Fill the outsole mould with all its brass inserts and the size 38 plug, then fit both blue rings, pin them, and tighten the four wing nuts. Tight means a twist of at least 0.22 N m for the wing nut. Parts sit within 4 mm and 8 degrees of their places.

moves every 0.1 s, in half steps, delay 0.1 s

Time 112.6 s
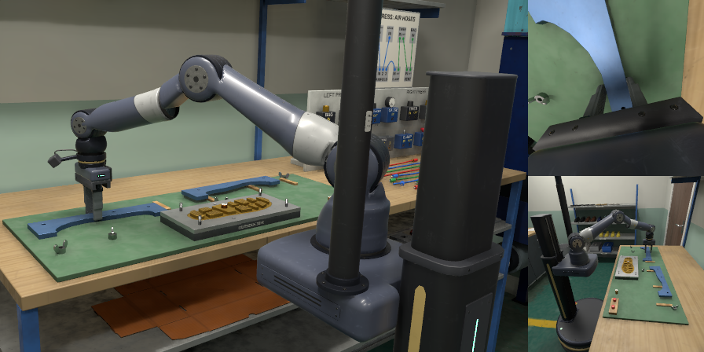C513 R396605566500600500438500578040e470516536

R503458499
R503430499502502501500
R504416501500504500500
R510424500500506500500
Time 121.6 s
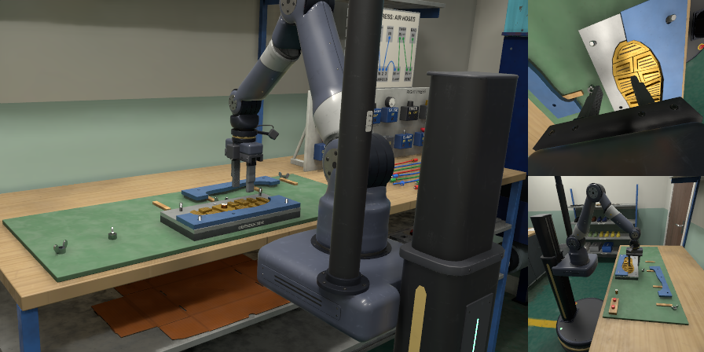C513 R488592599500600500561500421053e521475545

R476498624502496501500
R474498623502496501500
R475500621502496501500
R477500615502496501500
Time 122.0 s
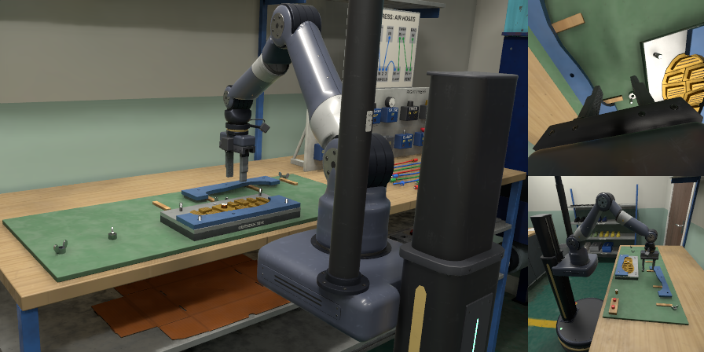C513 R482592625500600500564500423053e517487560

R479498605502496501500
R484498576
R490500546503498499500
R496500519
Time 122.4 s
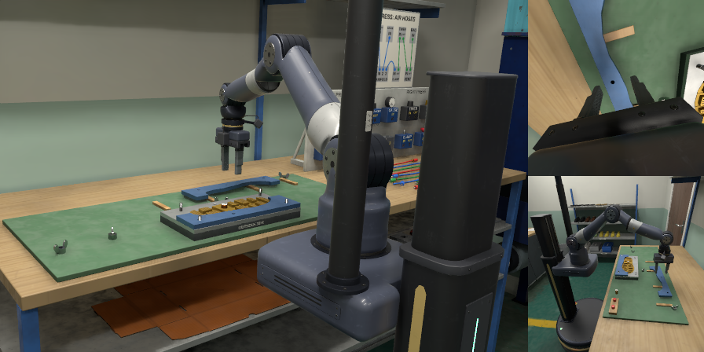C513 R478592645500600500565500424053e513503573

hold
hold
R500498500
hold
R501506498500500500496
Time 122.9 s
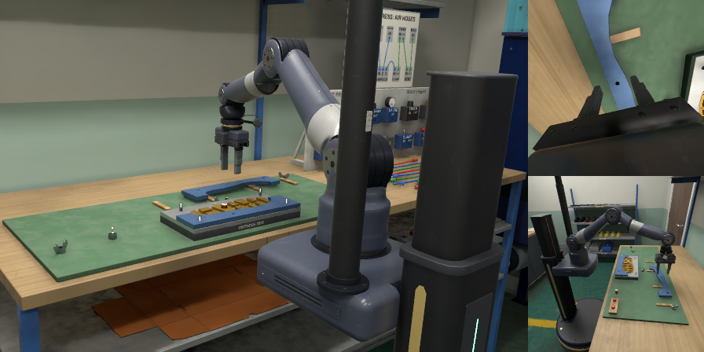C513 R478592647500600501566501425053e513505575

R501526498
R503544499
R503548499
R501540498
